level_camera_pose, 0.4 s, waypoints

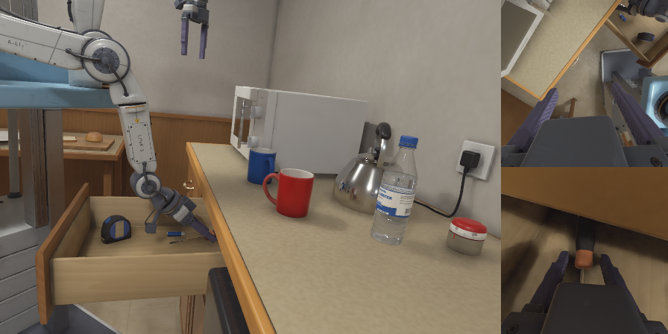R -75 427 851, 65 67 36, 48 0 -88, 47. L -198 -80 1112, 0 100 0, -49 0 -87, 80. Camera 447, 3 25 97, 99 -11 0
R481607463565567536548500412047 L451480528500600500451500413080

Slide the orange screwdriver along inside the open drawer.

R482607463
